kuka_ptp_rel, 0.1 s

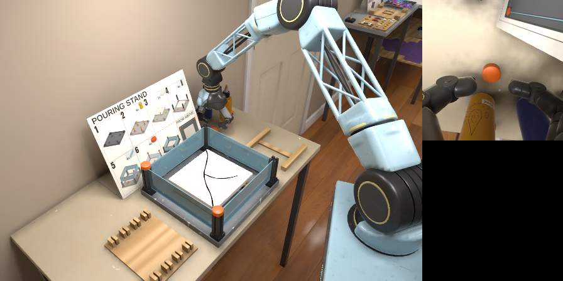R joints 50 54 18 84 -26 45 -12, 661 -501 35, -1 -7 -100, 99 -16 0, 42, tips 0 -34 158, 30 122 159, 0 32 160, -30 122 159. Torso joints 551. Base. Camera 251 622 897, 27 -73 -62, -94 -35 0

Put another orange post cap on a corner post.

PTP_REL {A1 -0.22, A2 0.73, A3 -0.31, A4 -0.14, A5 -0.12, A6 -0.61, A7 0.14}
GRIP(42.5)
